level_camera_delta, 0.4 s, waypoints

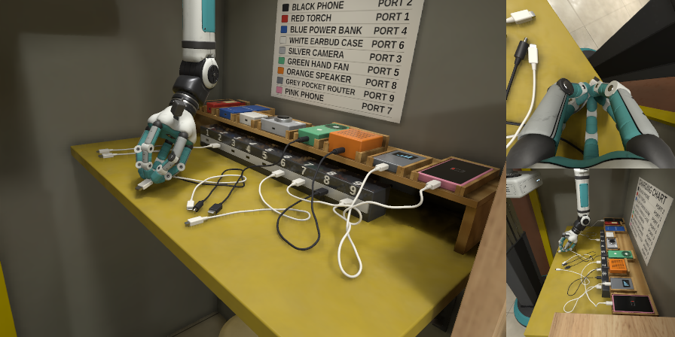R -190 262 662, -30 77 -57, -73 20 65, 10, tips 0 -14 146, 8 -3 143, 8 10 146, -5 11 145, -11 -5 145. Base. Camera 300, 2 34 94, 100 -5 0

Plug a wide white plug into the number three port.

R500498500500502500490t500506497i497502498m495494496r502493497l506504496 B500500500
